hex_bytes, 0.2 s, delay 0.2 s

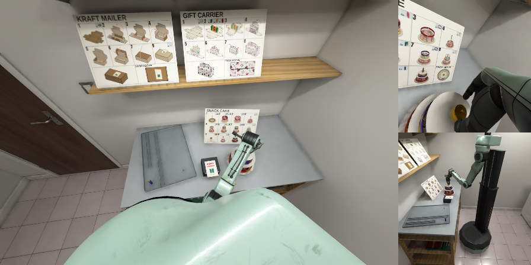R 332 763 463, -1 100 -1, 78 1 63, 32, tips 14 19 149, 20 88 150, 8 52 89, -13 48 80. Base. Head -43 52. Camera 1761, 0 79 62, 100 0 0

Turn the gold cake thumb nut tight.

804800803800800800DDE81681F803800800800800800800800800800800800800800800
